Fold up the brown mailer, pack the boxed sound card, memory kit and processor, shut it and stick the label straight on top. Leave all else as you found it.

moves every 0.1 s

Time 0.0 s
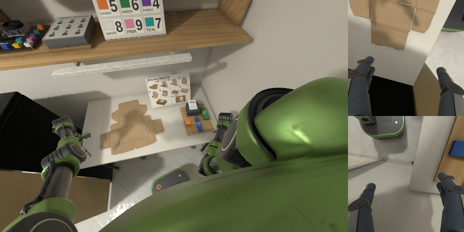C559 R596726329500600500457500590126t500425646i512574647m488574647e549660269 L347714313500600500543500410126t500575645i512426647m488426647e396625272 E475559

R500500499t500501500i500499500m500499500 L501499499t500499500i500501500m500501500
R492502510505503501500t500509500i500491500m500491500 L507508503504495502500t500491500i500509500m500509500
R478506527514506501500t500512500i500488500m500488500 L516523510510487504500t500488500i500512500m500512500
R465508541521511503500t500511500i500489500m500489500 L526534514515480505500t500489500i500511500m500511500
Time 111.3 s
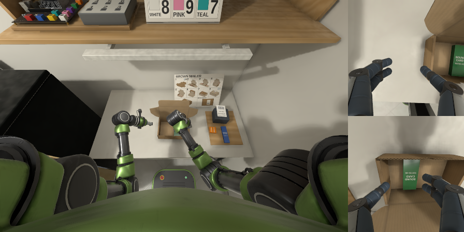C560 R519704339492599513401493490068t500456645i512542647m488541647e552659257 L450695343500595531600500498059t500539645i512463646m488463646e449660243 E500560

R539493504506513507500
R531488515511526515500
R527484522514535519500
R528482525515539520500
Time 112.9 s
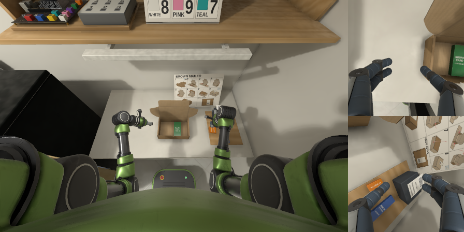C560 R578693356512576564529435571068t500456645i512542647m488541647e559660250 L450695343500595531600500498059t500539645i512463646m488463646e448660243 E500560

R547515483495543519500
R544518480493542519500
R541520477491542519500
R538522474490541519500
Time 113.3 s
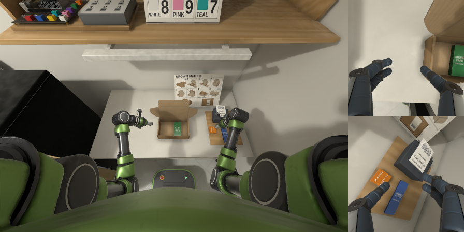C560 R594699349523584548574453547068t500456645i512542647m488541647e561660253 L450695343500595531600500498059t500539645i512463646m488463646e448660243 E500560

R534523472489541520500
R530523471488540521500
R527523470486539522500
R523521471486536522500
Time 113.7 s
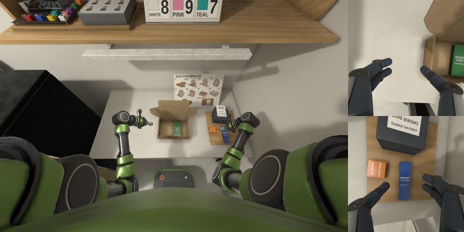C560 R606708339518595524598480509068t500456645i512542647m488542647e565659256 L450695343500595531600500498059t500539645i512463646m488463646e448660243 E500560

R515514480490525515500
R507506489495513507500
hold
hold
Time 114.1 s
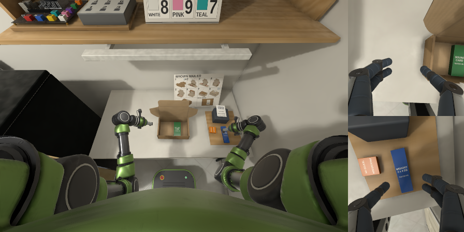C560 R609712334508599513599493487068t500456645i512542647m488542647e567659257 L449695343500595531600500498059t500539645i512463646m488463646e448660243 E500560

hold
hold
hold
R499513498t500505500i500495500m500495500
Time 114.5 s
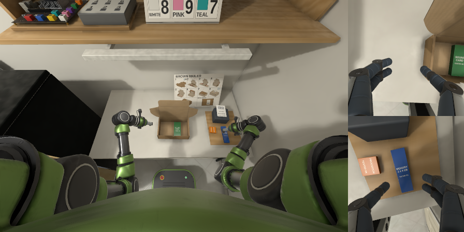C560 R609711334509599513599493487068t500456645i512542647m488542647e568659257 L450695343500595531600500498059t500539645i512463646m488463646e448660243 E500560

R499526497
R499535496t500505500i500495500m500495500
R499536497t500501500i500499500m500499500
R500531497t500506499i500496499m500496499
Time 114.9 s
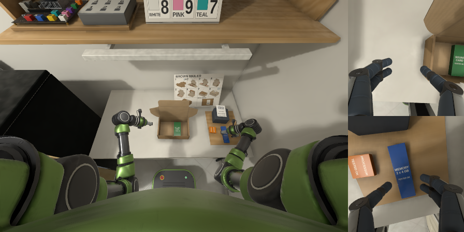C560 R609720333509599513599493488059t500461645i512537647m488537647e567659257 L450695343500595531600500498059t500539645i512463646m488463646e448660243 E500560

R500525498t500502500i500498500m500498500
R500515499t500507499i500494499m500494499
Rt500500501i500499500m500500501
hold
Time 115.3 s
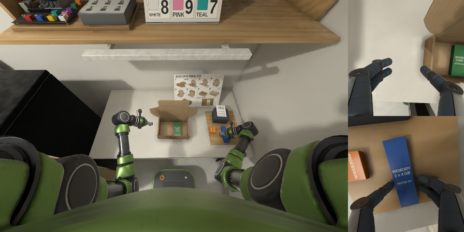C560 R609729333509599513599493488050t500466645i512533646m488533646e568659257 L450695343500595531600500498059t500539645i512463646m488463646e448660243 E500560

Rt500498501
Rt500497501m500501500
Rt500504500i500496500m500495499
Rt500512500i500488500m500488499
